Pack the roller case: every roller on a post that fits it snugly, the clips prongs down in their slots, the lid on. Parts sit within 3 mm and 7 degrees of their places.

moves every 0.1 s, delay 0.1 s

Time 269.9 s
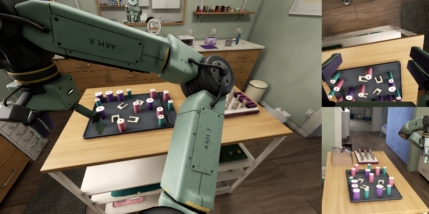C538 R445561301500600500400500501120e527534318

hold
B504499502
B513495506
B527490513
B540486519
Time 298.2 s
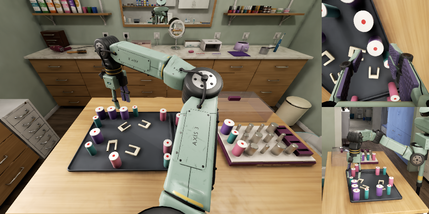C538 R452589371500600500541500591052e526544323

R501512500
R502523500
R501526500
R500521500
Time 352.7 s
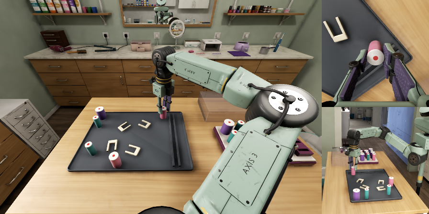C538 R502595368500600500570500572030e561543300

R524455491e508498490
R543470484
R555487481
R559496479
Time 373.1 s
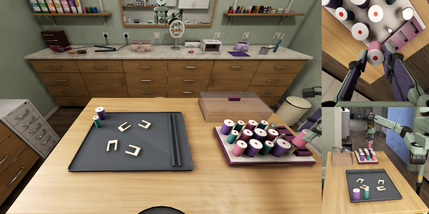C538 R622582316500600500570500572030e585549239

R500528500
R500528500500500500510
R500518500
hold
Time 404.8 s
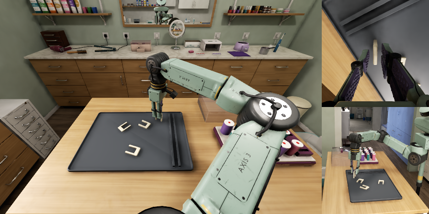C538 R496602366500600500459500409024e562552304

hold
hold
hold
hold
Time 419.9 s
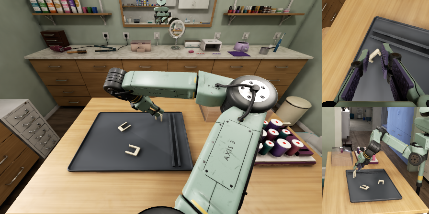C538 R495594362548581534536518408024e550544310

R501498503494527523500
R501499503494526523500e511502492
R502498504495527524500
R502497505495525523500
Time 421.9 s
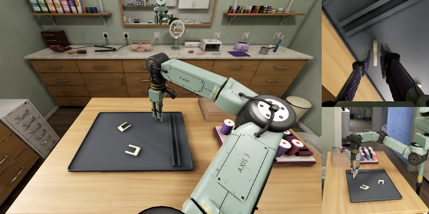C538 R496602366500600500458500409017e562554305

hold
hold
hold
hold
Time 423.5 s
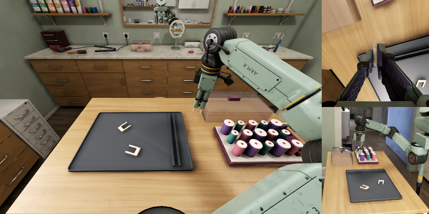C538 R544579354497600507470505405007e579548274

R562498485504492501500e510500462
R563497485504492501500
R561497485504492502500e507507473
R560498485503492502500e503499475
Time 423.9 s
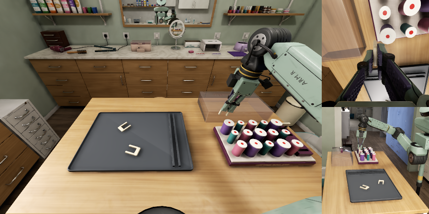C538 R571578348493599511482510402007e584551259

R560498485503493501500e501498480
R562497485503494501500e502504489
R561498485503494501500
R562498485502495500500
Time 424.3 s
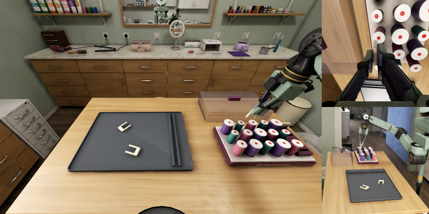C538 R597577341488598515492514401007e586552251

R562498485501496500500
R560500486501497500500
R555510487501497500500
R549520488501498499500
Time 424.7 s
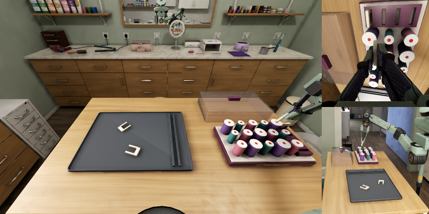C538 R623577334485597517497517401007e585553255

R530528494
R511529499
R501519501
hold
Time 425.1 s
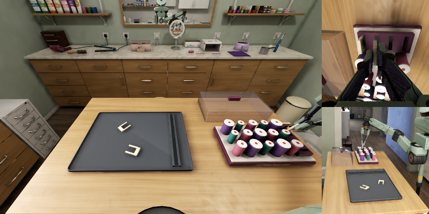C538 R634588332486598517499517401007e586557257

hold
hold
R500504501
R501507501
R501508500
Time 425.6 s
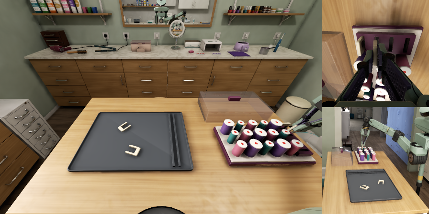C538 R634590332486598517499517401007e587558257

R500507500
R501504499
R502502498
R502502498499500500500
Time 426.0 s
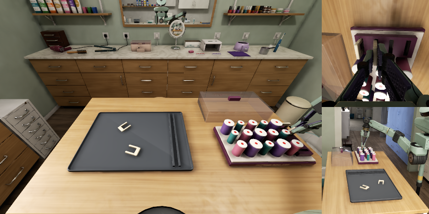C538 R634592332486598517499517401007e587560256

R502502500497500498500
R499502503494500495500
R497503504491500492500
R496504505490499491500
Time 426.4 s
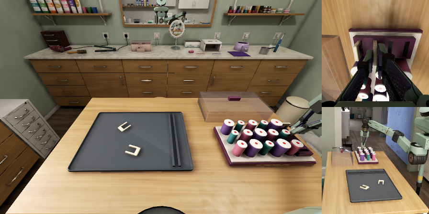C538 R634593332491599511499511401007e587559257

R496506505491498492500
R497508503494499495500
R499508501
R500506500
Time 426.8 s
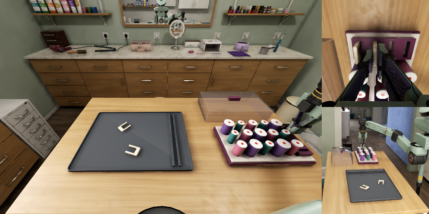C538 R633595334500600500502500400007e586557260

hold
hold
R500500500500500500511
hold
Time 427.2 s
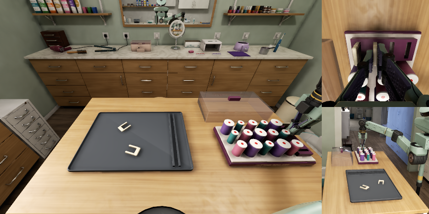C538 R633596334500600500502500400007e586558260

hold
hold
hold
hold
R500486500
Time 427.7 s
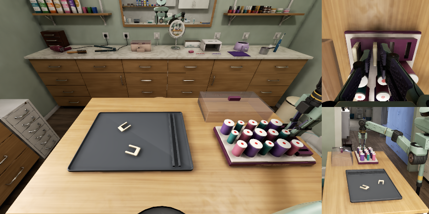C538 R633596334500600500502500400018e586558260

R496472500500500501532
R478467499
R459473497499501501500
R445485495499502502500e499485471
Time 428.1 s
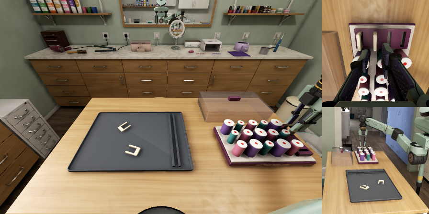C538 R629587334499600500502500400026e585553260

R437497494499502504500e499489469
R434503494499503505500
R432505494499503506500
R432504494499504507500
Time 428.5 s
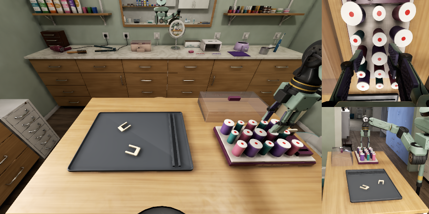C538 R600584331496600499498499400050e585549248

R431504494499505507500
R432504494498505508500
R433504494498505509500
R432503495499506510500
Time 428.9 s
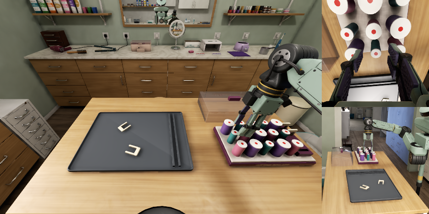C538 R571586329486599498491497400050e584548243

R431503495499507510500e502505501
R431504494499507510500e504510505
R431504494499506510500e503508506
R431503494500506510500e500502509
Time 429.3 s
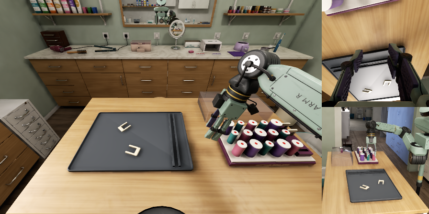C538 R542588326474597499482494402050e585549243

R432503495500505509500e499498510
R431503495500505508500e498495515
R432504495500504507500
R432504494500504506500
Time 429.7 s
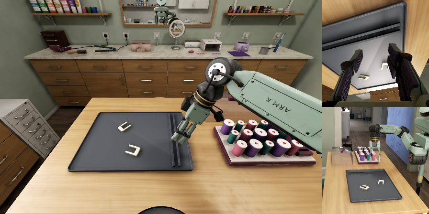C538 R513589324464593501475491403050e584548248

R433505494500503505500
R434508494500502505500e489486533
R437513495500502504500e489493539
R453518496501502503500e491497532
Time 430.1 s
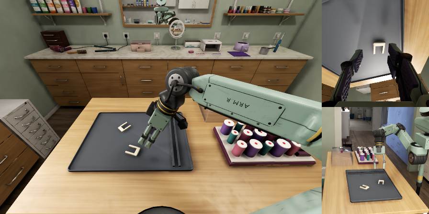C538 R488591322459591502472490404050e580541260

R470521497
R487513499
R496505500
R499501500500500501500
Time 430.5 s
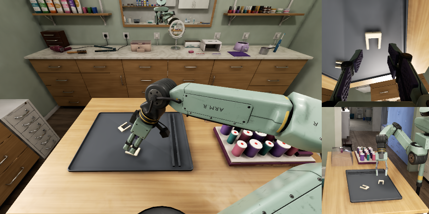C538 R474599320458591503471490405050e576539270

hold
hold
hold
R501509500
R501517500
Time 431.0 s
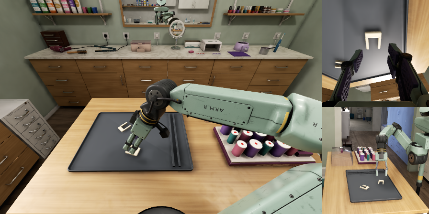C538 R474599320457590503471490405050e577539270

R500520500
R500519500
R500513500
R501507500500500500479
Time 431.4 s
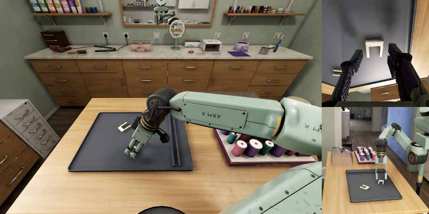C538 R474607320457590503471489405050e577540271

hold
R500502500
hold
hold
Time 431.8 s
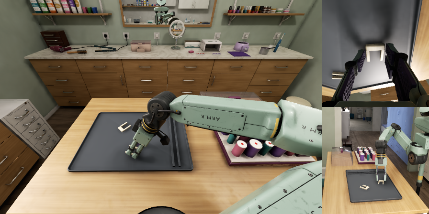C538 R474609320457590503471489405038e577541271

R500487501501499499500
R502474504503496496500
R507473514508488489490e493495512
R512480525513480482500e491507530
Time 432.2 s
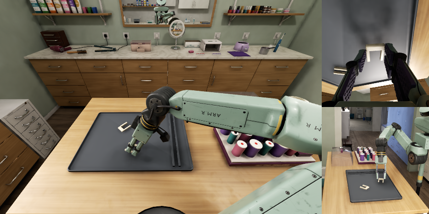C538 R475603321459591504473492404037e576539271

R513489528516477478500e489514540
R512496524517477476500e486509537
R511499521517477475500e484508535
R510500520516477474500e483509534
